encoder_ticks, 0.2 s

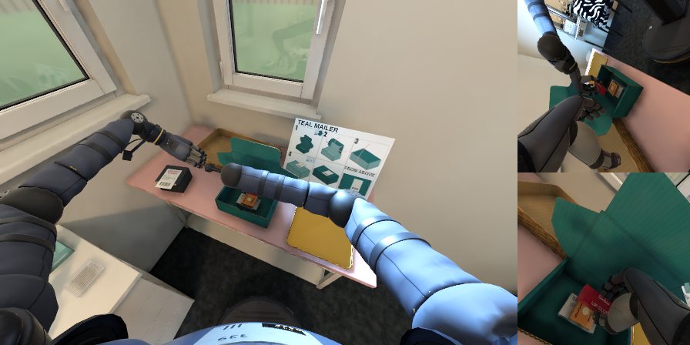R joints 59 0 -80 78 21 -95 93, 558 64 890, 0 0 -100, 93 -36 0, 25, tips 15 26 124, 21 66 126, 4 65 125, -13 65 122, -28 62 109. L joints 64 49 -60 68 110 -78 -119, 617 286 983, 47 -17 -87, 48 87 9, 76, tips 15 -2 124, 21 -92 126, 4 -92 125, -12 -93 122, -27 -94 107. Torso joints 752. Base. Head 2 48. Camera 129 2 1461, 67 2 -74, 3 -100 0
2720,2050,1135,2934,2284,970,3107,25,15,26,124,21,66,126,4,65,125,-13,65,122,-28,62,109,2777,2601,1368,2819,3299,1160,690,76,15,-2,124,21,-92,126,4,-92,125,-12,-93,122,-27,-94,107,752,0,0,2048,2070,2594

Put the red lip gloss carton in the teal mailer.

2719,2051,1134,2934,2282,972,3108,10,15,40,121,21,57,124,4,61,124,-13,63,122,-28,63,109,2777,2602,1368,2821,3299,1160,692,76,15,-2,124,21,-93,125,4,-92,125,-12,-93,122,-27,-94,107,752,0,0,2048,2072,2594
